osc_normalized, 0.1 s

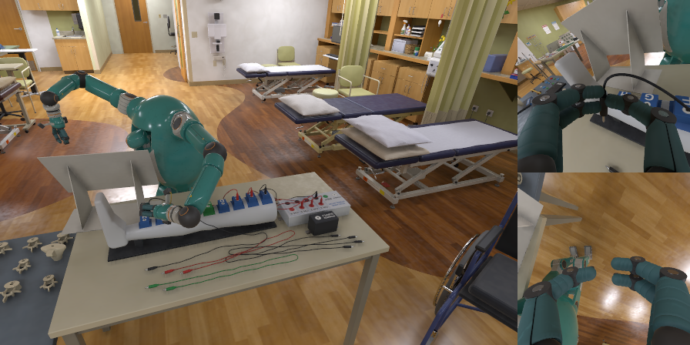R 370 -342 259, -1 2 -100, 0 -100 -2, 19, tips 0 -18 130, 12 17 131, -12 18 130. L 404 453 243, 6 -97 -25, -92 5 -39, 2, tips 0 10 129, 12 -8 130, -12 -10 130. Base. Camera 865 1335 912, -69 -54 -49, -63 78 2

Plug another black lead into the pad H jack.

[0.000, 0.000, 0.000, 0.000, 0.000, 0.000, 0.70, 0.000, 0.000, 0.000, 0.000, 0.000, 0.000, 0.000, 0.000, 0.000, -0.022, -0.095, -0.025, -0.119, 0.138, 0.017, 1.00, 0.000, 0.000, 0.000, 0.000, 0.000, 0.000, 0.000, 0.000, 0.000, 0.000, 0.000, 0.000]
